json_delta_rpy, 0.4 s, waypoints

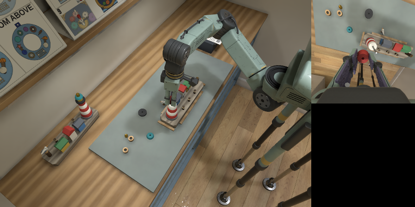R 562 243 241, 0 1 -100, 26 -97 -1, 30. Base. Camera 320 730 977, 32 -48 -82, -84 -54 -1

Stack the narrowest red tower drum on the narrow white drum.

{"arm": {"position": {"x": 11.7, "y": -38.5, "z": -2.3}, "rotation": {"roll": -0.5, "pitch": 0.1, "yaw": 0.0}, "grip": 0.17}, "base": {"forward": -0.1, "left": 0.1, "turn_left": 0.0}}
